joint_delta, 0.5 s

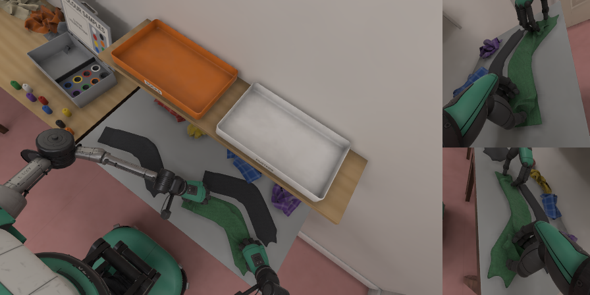R joints -8 62 7 107 88 -61 -49, 422 -350 26, 1 0 -100, 60 80 0, 39, tips 15 19 124, 22 72 126, 4 73 125, -13 74 122, -28 74 109. L joints 75 26 -90 97 57 -47 19, 471 -77 26, -1 0 -100, -52 85 0, 40, tips 15 -19 124, 21 -75 125, 4 -73 125, -13 -73 122, -28 -75 109. Torso joints 225. Base. Camera 322 -179 978, 38 15 -91, 58 -81 11

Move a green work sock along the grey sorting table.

R493500507501502499498502t500499500i499502500m500502500r500501500l501503499 L500504501504501499499501t500500500i500500500m500497500r500498499l500499500 B500500500
